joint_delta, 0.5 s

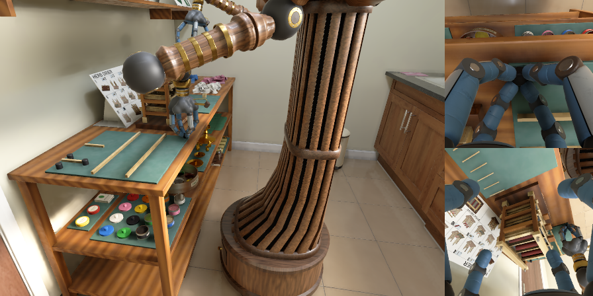R joints 88 86 -67 119 105 -99 -72, 517 -457 1179, 12 23 -97, -28 94 19, 140, tips 0 -80 179, 79 0 179, 0 79 179, -79 0 179. L joints 36 74 -110 126 65 -84 44, 461 50 832, 1 0 -100, -64 77 0, 16, tips 0 20 176, 18 0 175, 0 -15 175, -16 0 175. Torso joints 334. Base. Camera 165 1143 1302, 10 -89 -44, -99 -11 0

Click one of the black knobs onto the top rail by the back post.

R500500500500500500500501t500500500i500500500m500500500r500500500 L497522548523546470509485t500490494i482500490m500516490r517500489 B500500500
